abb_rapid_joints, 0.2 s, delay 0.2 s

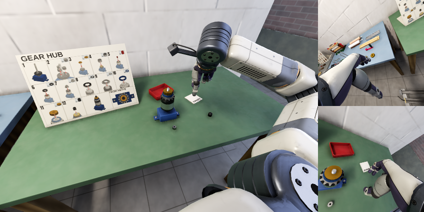R joints 107 87 -79 132 70 -111 86, 394 -423 1007, 1 0 -100, 62 -78 1, 47, tips 15 16 124, 24 78 126, 6 78 125, -10 40 66, -21 39 60. L joints -49 82 95 110 93 -98 13, 376 500 1089, 0 0 -100, -100 0 0, 96, tips 15 12 123, 21 -106 124, 4 -106 125, -13 -107 122, -28 -104 102. Torso joints 573. Base. Head -36 41. Camera 119 -49 1293, 62 -44 -65, -58 -81 0
T_ROB_R: MoveAbsJ [107.3,87.2,-79.3,132.4,70.4,-111.4,85.9], vmax, fine, tool0;
T_ROB_R: g_MoveTo 47.2;
T_ROB_R: Set_thumb [15.0,15.6,124.4];
T_ROB_R: Set_index [24.2,77.9,125.8];
T_ROB_R: Set_middle [6.1,77.8,125.5];
T_ROB_R: Set_ring [-9.6,40.1,66.0];
T_ROB_R: Set_little [-21.0,39.1,59.7];
T_ROB_L: MoveAbsJ [-49.4,82.4,95.2,110.1,92.6,-98.4,12.7], vmax, fine, tool0;
T_ROB_L: g_MoveTo 96.0;
T_ROB_L: Set_thumb [15.0,12.0,123.1];
T_ROB_L: Set_index [21.1,-105.7,124.2];
T_ROB_L: Set_middle [4.0,-106.2,125.3];
T_ROB_L: Set_ring [-12.6,-106.9,121.5];
T_ROB_L: Set_little [-28.2,-104.4,102.2];
Set_torso [572.6];
Set_base [0.0,0.0,0.0];
Set_head [-35.5,40.7];

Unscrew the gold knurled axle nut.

T_ROB_R: MoveAbsJ [112.6,83.7,-85.2,131.3,71.1,-115.0,92.4], vmax, fine, tool0;
T_ROB_R: g_MoveTo 47.1;
T_ROB_R: Set_thumb [15.2,15.0,124.4];
T_ROB_R: Set_index [24.2,78.0,125.8];
T_ROB_R: Set_middle [6.1,77.8,125.4];
T_ROB_R: Set_ring [-9.6,39.9,65.4];
T_ROB_R: Set_little [-21.0,39.3,60.0];
T_ROB_L: MoveAbsJ [-49.3,82.3,95.2,110.2,92.7,-98.4,12.7], vmax, fine, tool0;
Set_base [0.0,-0.1,0.0];
